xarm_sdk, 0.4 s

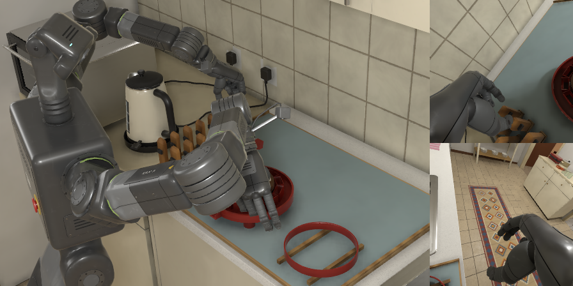R 329 -342 276, 26 -11 -96, -39 -92 0, 59, tips 15 10 125, 23 84 125, 6 83 126, -10 40 66, -22 39 59. L 492 217 216, 0 0 -100, -99 11 0, 16, tips 15 -24 124, 15 -67 125, 6 -43 75, -9 -40 66, -22 -39 60. Base. Camera -188 -1380 1186, 31 79 -53, 91 -40 -7
right.set_servo_cartesian([328.8, -342.4, 276.3, -180.0, -16.3, -23.1])
right.set_gripper_position(518)
right.move_thumb(14.7, 9.9, 124.6)
right.move_index(23.3, 83.7, 125.5)
right.move_middle(6.0, 83.1, 125.8)
right.move_ring(-10.0, 40.2, 65.6)
right.move_little(-21.6, 39.0, 59.2)
left.set_servo_cartesian([492.3, 216.7, 215.6, 179.7, 0.1, -96.4])
left.set_gripper_position(139)
left.move_thumb(15.3, -24.1, 124.4)
left.move_index(15.3, -66.7, 125.4)
left.move_middle(5.9, -43.0, 74.5)
left.move_ring(-9.5, -40.3, 65.8)
left.move_little(-21.6, -38.9, 60.0)
base.move(0.0, 0.0, 0.0)

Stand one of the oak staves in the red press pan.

right.set_servo_cartesian([328.8, -342.1, 276.3, -180.0, -16.3, -23.1])
right.move_thumb(14.7, 10.2, 124.6)
right.move_middle(6.0, 82.8, 125.8)
right.move_ring(-10.1, 40.2, 65.6)
right.move_little(-21.1, 39.0, 58.9)
left.set_servo_cartesian([508.4, 298.2, 183.5, 179.8, 0.3, -79.3])
left.set_gripper_position(58)
left.move_thumb(15.3, -29.2, 123.5)
left.move_index(15.1, -62.1, 124.4)
left.move_middle(5.9, -43.5, 73.1)
left.move_ring(-10.5, -40.3, 65.5)
left.move_little(-20.5, -38.9, 58.9)
base.move(-0.1, -0.1, 0.0)
